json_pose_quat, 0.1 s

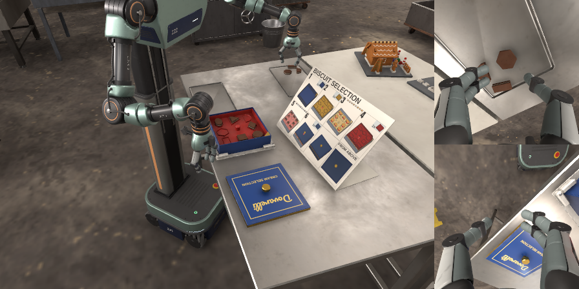R 401 -340 103, 0 0 -100, 0 100 0, 50, tips 0 -34 145, 12 33 146, -12 33 146. L 361 624 68, 0 -1 -100, -99 -10 0, 59, tips 0 39 145, 12 -38 147, -12 -38 146. Base. Camera 840 -941 822, -41 64 -65, 86 51 -4
{"right": {"position": [0.401, -0.340, 0.103], "rotation": [0.001, 0.000, -1.000, 0.001], "gripper": 0.050, "thumb": [0.000, -0.034, 0.145], "index": [0.012, 0.033, 0.146], "middle": [-0.012, 0.033, 0.146]}, "left": {"position": [0.361, 0.624, 0.068], "rotation": [0.001, 0.743, -0.670, 0.004], "gripper": 0.059, "thumb": [0.000, 0.039, 0.145], "index": [0.012, -0.038, 0.147], "middle": [-0.012, -0.038, 0.146]}, "base": [0.000, 0.000, 0.000]}

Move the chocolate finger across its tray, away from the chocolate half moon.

{"right": {"rotation": [0.001, 0.000, -1.000, 0.000], "gripper": 0.049}, "left": {"position": [0.364, 0.656, 0.064], "rotation": [0.000, 0.824, -0.567, 0.001], "gripper": 0.060, "middle": [-0.012, -0.038, 0.147]}}
